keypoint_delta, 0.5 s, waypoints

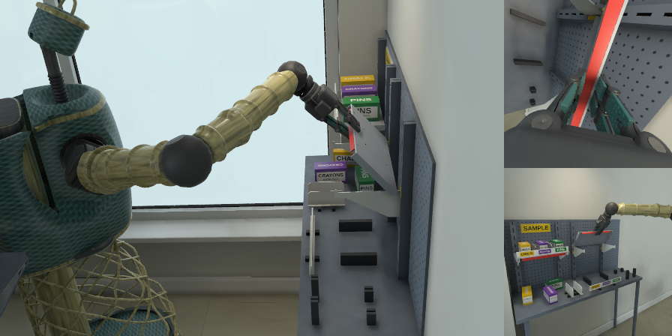R 220 716 1504, 69 72 -7, 71 -70 -8, 19. Base. Camera 1898, -4 48 88, 100 9 0

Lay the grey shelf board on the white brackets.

R429627507583390491539407496 B500500500
